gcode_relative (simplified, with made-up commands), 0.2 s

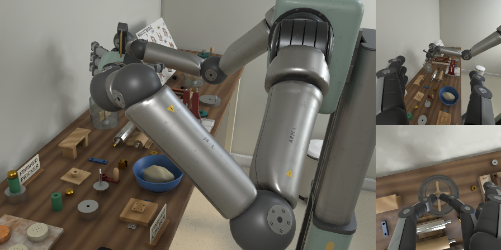R 774 -334 174, 44 -11 -89, -16 -99 5, 5, tips 0 -12 145, 23 91 138, 0 10 147, -23 92 138. L 439 225 504, 29 -95 -13, -95 -27 -11, 126, tips 0 76 145, 23 -74 147, 0 -74 147, -23 -74 147. Base. Camera 114 1001 792, 19 -86 -47, -97 -25 6

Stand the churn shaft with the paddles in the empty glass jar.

T1 G91 G1 X-0.1 Y-0.4 Z-5.6 A0.0 B0.0 C0.0 S0.0
